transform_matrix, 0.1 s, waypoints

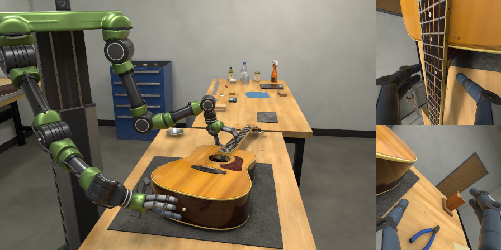R 823 36 150, 75 65 -9, 45 -41 79, 119, tips 0 -69 145, 12 68 147, -12 68 147. L 471 607 105, 64 40 -65, -59 -29 -75, 68, tips 0 43 145, 12 -41 147, -12 -42 147. Camera 1538 -411 741, -77 54 -34, 58 81 -2
right matrix: -0.478 0.454 0.752 0.823 0.634 -0.415 0.653 0.036 0.608 0.789 -0.089 0.150; gripper: 0.119; thumb: 0.000 -0.069 0.145; index: 0.012 0.068 0.147; middle: -0.012 0.068 0.147
left matrix: 0.491 -0.591 0.640 0.471 -0.869 -0.287 0.402 0.607 -0.054 -0.754 -0.655 0.105; gripper: 0.068; thumb: 0.000 0.043 0.145; index: 0.012 -0.041 0.147; middle: -0.012 -0.042 0.147

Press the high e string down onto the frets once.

right matrix: -0.478 0.454 0.752 0.823 0.634 -0.415 0.653 0.036 0.608 0.789 -0.090 0.150; gripper: 0.120; thumb: 0.000 -0.069 0.146
left matrix: 0.499 -0.585 0.639 0.471 -0.865 -0.292 0.409 0.607 -0.053 -0.757 -0.651 0.099; gripper: 0.069; thumb: 0.000 0.044 0.145; index: 0.012 -0.042 0.147
